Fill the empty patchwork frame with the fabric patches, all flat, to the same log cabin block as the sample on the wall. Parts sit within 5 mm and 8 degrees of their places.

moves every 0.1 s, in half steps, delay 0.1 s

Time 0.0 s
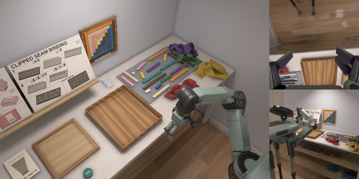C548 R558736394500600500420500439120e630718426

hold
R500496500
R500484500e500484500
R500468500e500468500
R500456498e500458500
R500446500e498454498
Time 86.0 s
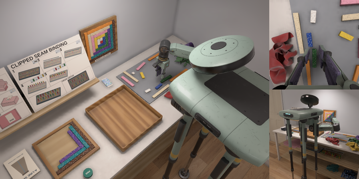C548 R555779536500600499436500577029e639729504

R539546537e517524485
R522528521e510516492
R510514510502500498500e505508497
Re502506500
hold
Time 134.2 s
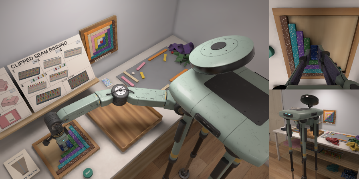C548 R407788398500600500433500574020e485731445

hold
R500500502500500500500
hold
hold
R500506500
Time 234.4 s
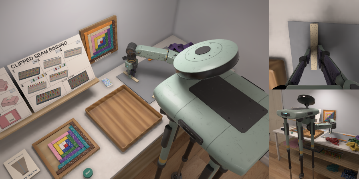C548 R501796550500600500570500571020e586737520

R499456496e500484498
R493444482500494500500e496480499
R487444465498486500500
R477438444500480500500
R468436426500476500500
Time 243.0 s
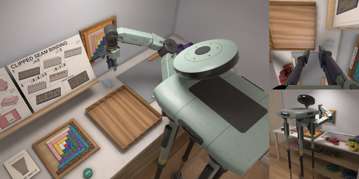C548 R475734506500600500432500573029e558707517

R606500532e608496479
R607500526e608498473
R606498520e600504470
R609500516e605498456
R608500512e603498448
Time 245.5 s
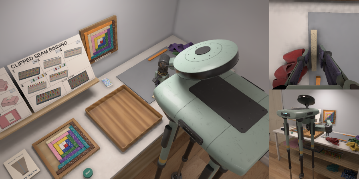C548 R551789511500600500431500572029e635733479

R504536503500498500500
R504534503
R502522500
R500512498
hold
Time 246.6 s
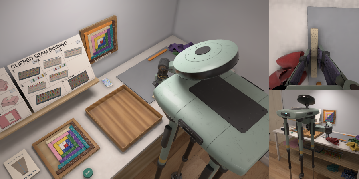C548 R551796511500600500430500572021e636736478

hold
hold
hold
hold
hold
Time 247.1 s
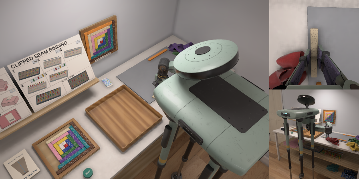C548 R551796511500600500430500572020e636736478

R500478500
R500458500
R498460502500494500500
R491470502500486500500
R476452505500480500500
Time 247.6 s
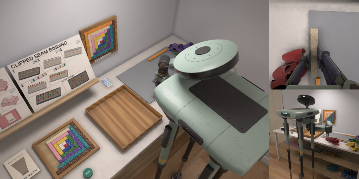C548 R551789511500600500429500571020e635733478

R462428508500476500500
R449414508500472500500
R437416507500472500500
R419430506500472500500
R405450505498474500500
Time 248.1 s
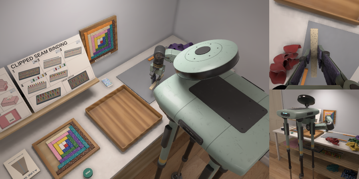C548 R540771513500600500415500553020e626724489

R394472501500474500500
R391492496500472500500
R388500489500472500500
R387502485502472502500
R388502479502474502500
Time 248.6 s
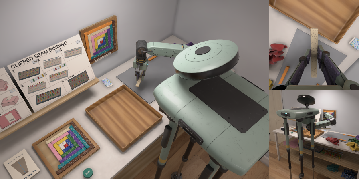C548 R512764512501600499405501530020e601716508

R391500475500474502500
R392500470500474502500
R395502464502474502500
R396500458502472502500e391490514
R397500454500472502500e392490506
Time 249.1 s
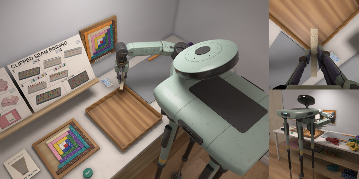C548 R483764505501600500400501506020e571714519

R398500450500474502500
R401502447502474502500
R404502441502472502500
R407500436500472502500
R409500434500474502500
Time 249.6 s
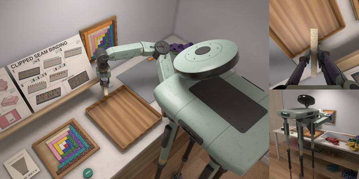C548 R456764491501600500402501480020e541712518

R412502431500474502500
R415502425500472500500
R409500414497466505500
R403500405496460507500
R404500403496458507500
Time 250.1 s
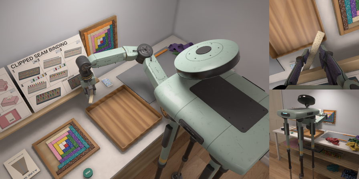C548 R436764474503600501407504462037e516713509

R403502405496452509500
R424506413499458504500
R451500433499472504500
R480500467
R496502497
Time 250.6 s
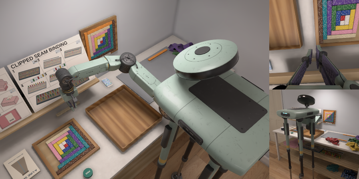C548 R415764449501600500422501438011e493715492

R501500504500498502500
hold
hold
R500504500497508504489
R500510500494518509500
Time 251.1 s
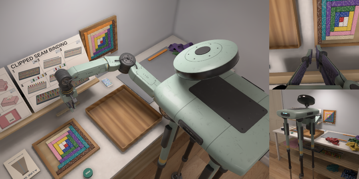C548 R414764449500600500423500436011e493715492

R498516500491526514500
R498516502489530516500
R498518502488534518500
R498518502490534518500
R495518503492534519500
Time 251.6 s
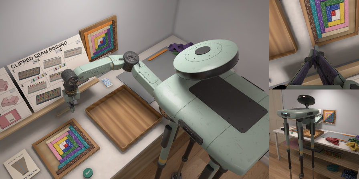C548 R414768449487599494411485457000e499717499

R495518505494532519500
R494518507496532520500
R494518507496532520500
R494518507496534522500
R492518511498534520500
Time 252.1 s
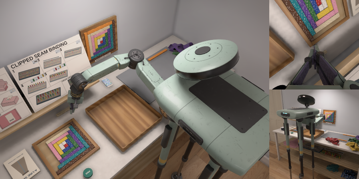C548 R412773450467594496406467487000e506718505

R491516513500532520500
R491516513502532521500
R491518514504534521500
R489518516504534521500
R489518516504534519500
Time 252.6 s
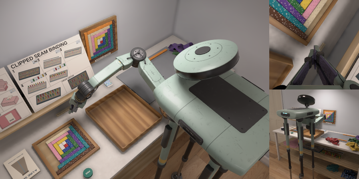C548 R410778453450586509415449515000e509716506

R488516518506532520500
R488516520508532520500
R487518522509534518500
R485518525511534517500
R484516527513534517500
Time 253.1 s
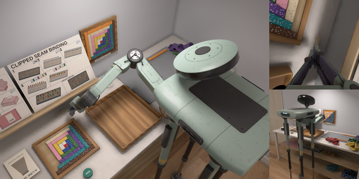C548 R407782458442575531434434535000e504717503

R484518527513534517500
R484518527513532517500
R485514525512528513500
R487510522510524510500
R493508515507516506500
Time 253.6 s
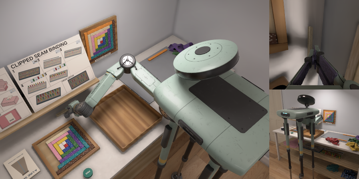C548 R402787466444562555456421544000e494721496

R496506507504508503500
hold
hold
R492510511502498500500
R481522525502496500500
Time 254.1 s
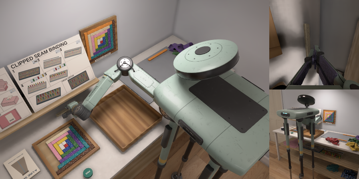C548 R401788468447558561462419544000e491722493

R473532533
R470534537500498500500
R474530529
R479524522
R492516509498500500500
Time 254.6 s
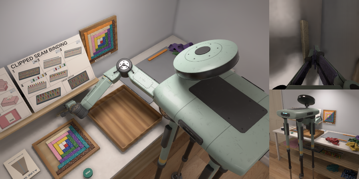C548 R395795476446558561461418543000e491727494

R505506495496500497500
R513500484493498494500
R517500479490498490500
R521500476486500487500
R526500473483500484500
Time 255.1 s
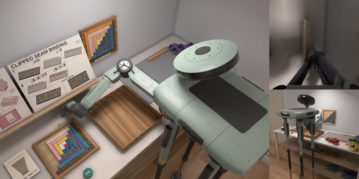C548 R396797474448563558457422546000e491728495

R529500469481500482500
R527500469481500482500
R524500470481500484500
R522500474482498486500
R519500479486498489500
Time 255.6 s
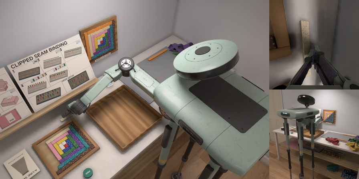C548 R403797466459579546447438558000e493727497

R513500486492500490500
R508500491495500493500
R505500495496500497500
R505488495496500497500
R508474491495500495526
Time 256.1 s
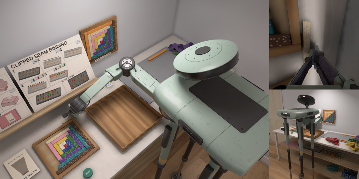C548 R406797463464585539442447562000e494727498

R517470489490502490500
R525476489483502484500
R525484489476500479500
R520492490476500477500
R511498494481500482500
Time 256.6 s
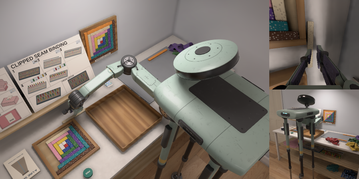C548 R411791460475593528437463568020e496725499

R505498495486500489500
hold
R500500500498500498500
hold
hold
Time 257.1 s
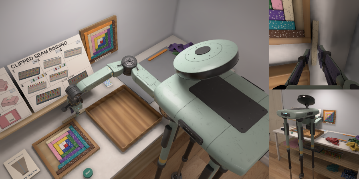C548 R413790459484597518434476571026e496727500

R497518504500502500500
R494534507500506500500
R494536507
R495528505
R497518504
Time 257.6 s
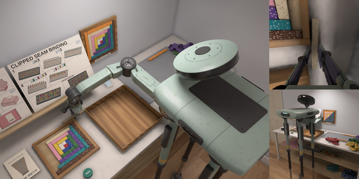C548 R412796460485597518436477573026e496730500

R498508502
hold
R500502502500500500485
hold
hold
hold
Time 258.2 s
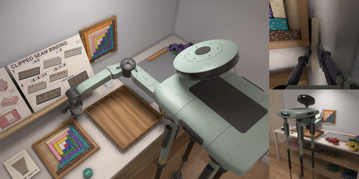C548 R411798460485597518436477573023e495731500

hold
hold
hold
hold
hold
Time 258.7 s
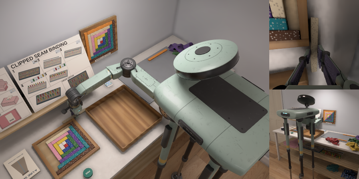C548 R411798461485597518436476573021e495731500

hold
R500488498502500502500
R497474493
R491460486502500502500
R482456476502500502500
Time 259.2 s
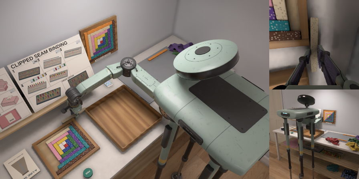C548 R411794460484597519436475573021e496730500

R474458460502500500500
R467464444
R465474434498506498500
R469480430496514497500
R479488443496520499500
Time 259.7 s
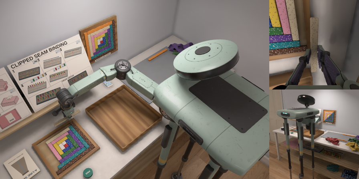C548 R403785446485597519438476575021e487725489

R488494459498522500500
R491496463498528500500
R488496457498534500500
R487496452498538500500
R489496453496538499500
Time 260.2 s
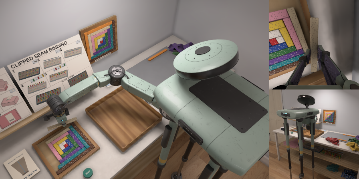C548 R400783434491598520460478589021e479725476

R489498453496536499500
R487498452496536499500
R486498450496538501500
R487500452496538501500
R487500452494538501500
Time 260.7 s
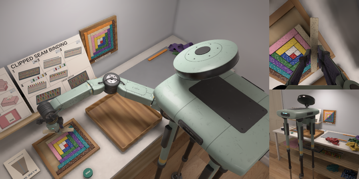C548 R396783421499598518494482598021e472726462

R488500451494536501500
R487500452496536501500
R488502451496538501500
R487506452493536503500
R487508452495536503500
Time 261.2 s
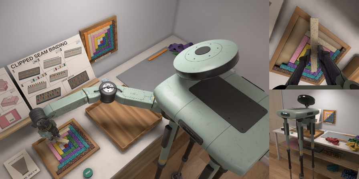C548 R393783407504599512529487595021e469729447

R487510454495538503500
R487512452495538503500
R487516454495538503500
R488518457497536504500
R491518463499532504500
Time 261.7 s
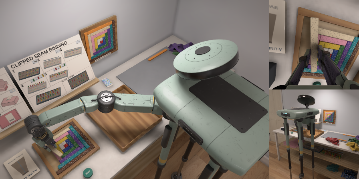C548 R390786395505600506560492580021e467732433

R493514472500526502500
R495510483498518502500
R498504491498510502500
R498500500
hold
